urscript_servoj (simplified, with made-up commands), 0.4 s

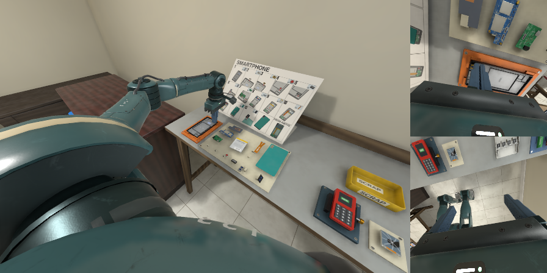R joints 113 77 -81 119 -69 114 -133, 330 -340 259, 0 0 -100, 0 -100 0, 110. L joints 80 51 -83 63 85 -85 -75, 557 410 34, 1 0 -100, -100 -4 -1, 1. Torso joints 350. Base. Camera 91 55 459, 54 49 -68, 67 -74 0
right: servoj([1.9701, 1.3391, -1.4197, 2.0762, -1.2060, 1.9888, -2.3187])
right: rq_move(0)
left: servoj([1.3924, 0.8815, -1.4552, 1.0998, 1.4823, -1.4912, -1.3128])
left: rq_move(252)
set_torso([0.350])
set_base([0.000, 0.000, 0.0000])

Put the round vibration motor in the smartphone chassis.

right: servoj([1.9690, 1.3400, -1.4207, 2.0772, -1.2075, 1.9869, -2.3194])
left: servoj([1.3994, 0.9712, -1.4726, 1.4503, 1.4877, -1.5101, -0.7382])
left: rq_move(211)
